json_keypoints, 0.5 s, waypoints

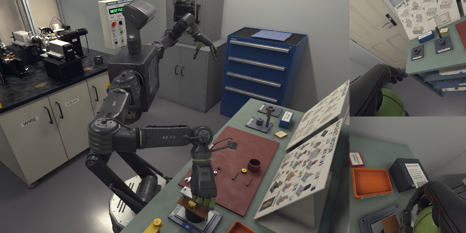R 393 -551 112, 0 1 -100, 21 -98 0, 0, tips 18 36 106, 19 56 108, 6 45 63, -10 42 56, -22 41 51. L 333 302 306, 0 0 -100, -100 0 0, 96, tips 15 12 123, 21 -106 124, 4 -106 125, -13 -107 122, -28 -104 102. Base. Camera 376 -1083 775, -13 84 -53, 99 15 -1
{"right": {"points": [393.4, -551.9, 231.6, 391.3, -541.5, 111.7, 395.5, -561.1, 111.6], "thumb": [18.4, 35.6, 106.0], "index": [18.5, 56.1, 107.9], "middle": [6.4, 45.0, 63.1], "ring": [-10.1, 42.2, 56.2], "little": [-21.7, 41.4, 51.2]}, "left": {"points": [333.5, 302.2, 426.1, 275.2, 302.2, 306.2, 391.2, 302.4, 305.9], "thumb": [15.0, 12.0, 123.1], "index": [21.1, -105.7, 124.2], "middle": [4.0, -106.2, 125.3], "ring": [-12.6, -106.9, 121.5], "little": [-28.2, -104.4, 102.2]}, "base": [0.0, 0.0, 0.000]}

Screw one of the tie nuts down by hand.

{"right": {"points": [392.3, -547.1, 230.0, 399.8, -540.8, 110.0, 384.4, -553.5, 110.1], "thumb": [17.9, 40.3, 103.6], "index": [19.7, 49.2, 104.2], "middle": [6.4, 45.1, 63.1], "ring": [-10.2, 42.4, 55.8], "little": [-21.0, 40.7, 51.9]}, "left": {"points": [333.5, 302.3, 426.0, 275.2, 302.3, 306.1, 391.2, 302.4, 305.9]}, "base": [-0.1, -0.1, 0.000]}
